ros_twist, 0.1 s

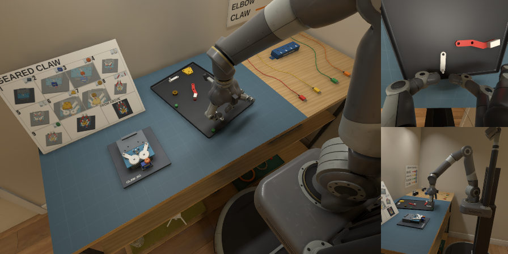R 461 57 844, 1 -10 -99, 9 -99 10, 17, tips 0 -21 158, 30 124 157, 0 19 160, -30 124 157. Base. Camera 53 415 1474, 53 -27 -80, -50 -87 -4

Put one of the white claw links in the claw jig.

twist: {linear: {x: 0.000, y: 0.000, z: -0.050}, angular: {x: 0.00, y: 0.00, z: 0.00}}
gripper: {position: 0.017}
thumb: {thumb_x: 0.000, thumb_y: 0.000, thumb_z: 0.000}
index: {index_x: 0.000, index_y: 0.000, index_z: 0.000}
middle: {middle_x: 0.000, middle_y: 0.000, middle_z: 0.000}
ring: {ring_x: 0.000, ring_y: 0.000, ring_z: 0.000}
cmd_vel: {linear: {x: 0.000, y: 0.000}, angular: {z: 0.00}}
